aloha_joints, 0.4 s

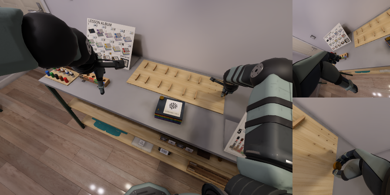R joints 115 34 -5 70 26 -5 18, 532 -584 860, 0 0 -100, 43 -90 0, 20, tips 12 23 104, 20 56 106, 5 55 105, -8 35 48. L joints 158 13 53 110 53 -19 3, 476 60 1152, 0 0 -100, -100 0 0, 81, tips 13 10 103, 18 -89 104, 3 -89 105, -11 -90 102. Torso joints 729. Base. Camera 130 -19 1457, 62 -13 -77, -21 -98 0
[2.755, 0.228, 0.927, 1.917, 0.928, -0.332, 0.055, 1.00, 0.013, 0.010, 0.103, 0.018, -0.089, 0.104, 0.003, -0.089, 0.105, -0.011, -0.090, 0.102, 2.008, 0.599, -0.094, 1.215, 0.446, -0.095, 0.311, 0.25, 0.012, 0.023, 0.104, 0.020, 0.056, 0.106, 0.005, 0.055, 0.105, -0.008, 0.035, 0.048, 0.729, 0.000, 0.000, 0.000]

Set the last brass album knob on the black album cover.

[2.754, 0.227, 0.927, 1.917, 0.927, -0.330, 0.056, 1.00, 0.013, 0.010, 0.103, 0.018, -0.089, 0.104, 0.003, -0.089, 0.105, -0.011, -0.090, 0.102, 2.196, 0.570, -0.098, 1.546, 0.397, 0.106, 0.166, 0.06, 0.014, 0.028, 0.103, 0.019, 0.052, 0.105, 0.005, 0.054, 0.104, -0.008, 0.035, 0.049, 0.730, 0.000, 0.000, 0.000]
